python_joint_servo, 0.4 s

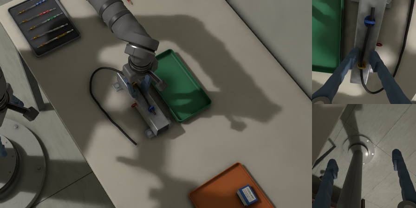R joints 99 37 -79 121 -119 125 -145, 400 -115 1089, 0 0 -100, 11 -99 0, 124. L joints 75 27 -79 66 -138 107 -37, 653 206 871, 0 0 -100, -64 -76 0, 26. Camera 828 -495 2252, -7 43 -90, 96 29 6
right.servo_j([1.729, 0.648, -1.375, 2.109, -2.074, 2.181, -2.524])
right.gripper.move(0.124)
left.servo_j([1.314, 0.480, -1.373, 1.148, -2.406, 1.876, -0.650])
left.gripper.move(0.026)

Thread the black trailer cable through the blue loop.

left.servo_j([1.312, 0.478, -1.373, 1.141, -2.405, 1.872, -0.654])
left.gripper.move(0.000)
